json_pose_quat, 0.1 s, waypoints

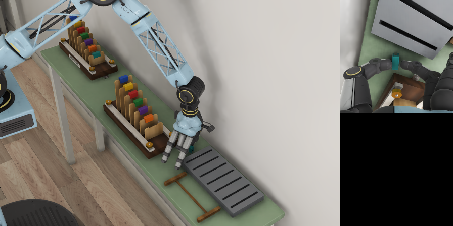R 685 -321 21, 0 0 -100, -91 -42 0, 18, tips 0 -22 158, 30 125 157, 0 19 160, -30 125 157. Base. Camera -60 -1420 1284, 40 66 -63, 86 -51 0
{"arm": {"position": [0.685, -0.321, 0.021], "rotation": [0.000, -0.843, 0.538, 0.001], "gripper": 0.018, "thumb": [0.000, -0.022, 0.158], "index": [0.030, 0.125, 0.157], "middle": [0.000, 0.019, 0.160], "ring": [-0.030, 0.125, 0.157]}, "base": [0.000, 0.000, 0.000]}

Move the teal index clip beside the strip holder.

{"arm": {"position": [0.685, -0.320, 0.022], "rotation": [0.000, -0.843, 0.538, 0.000], "gripper": 0.011, "thumb": [0.000, -0.019, 0.158], "index": [0.030, 0.124, 0.157], "middle": [0.000, 0.014, 0.160]}}
